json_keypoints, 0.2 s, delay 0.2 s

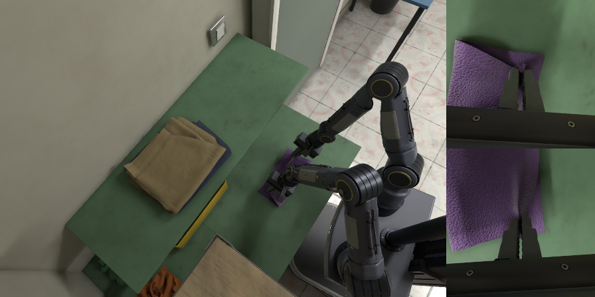R 425 -198 814, 37 23 -90, 93 -16 34, 3. L 456 7 815, 35 21 -91, 94 -10 34, 5. Base. Camera 374 346 2070, 26 -31 -91, -88 -47 -10
{"right": {"points": [380.2, -225.6, 922.0, 413.7, -196.1, 810.1, 435.5, -199.9, 818.0]}, "left": {"points": [413.9, -18.1, 924.3, 468.0, 5.5, 819.1, 444.6, 8.0, 810.6]}, "base": [0.0, 0.0, 0.000]}

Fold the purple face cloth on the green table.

{"right": {"points": [395.8, -229.7, 934.5, 409.2, -196.2, 816.4, 464.0, -205.9, 834.3]}, "left": {"points": [430.0, -19.2, 936.2, 495.5, 3.4, 834.2, 441.6, 9.2, 816.7]}}
